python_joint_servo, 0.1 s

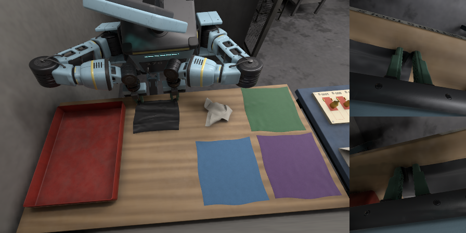R joints 142 41 -106 143 -82 76 -81, 310 -148 864, -4 0 -100, 0 100 0, 19. L joints 130 21 -94 133 -86 84 -68, 314 46 863, 2 0 -100, 0 100 0, 19. Torso joints 325. Base. Camera 862 28 1597, -51 1 -86, 8 100 -4
right.servo_j([2.472, 0.721, -1.848, 2.493, -1.423, 1.333, -1.421])
right.gripper.move(0.019)
left.servo_j([2.275, 0.362, -1.637, 2.319, -1.505, 1.474, -1.189])
left.gripper.move(0.019)
torso.move(0.325)
base.move(0.000, 0.000, 0.000)

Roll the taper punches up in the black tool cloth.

right.servo_j([2.466, 0.708, -1.849, 2.488, -1.428, 1.330, -1.413])
right.gripper.move(0.017)
left.servo_j([2.269, 0.352, -1.642, 2.307, -1.504, 1.473, -1.192])
left.gripper.move(0.016)
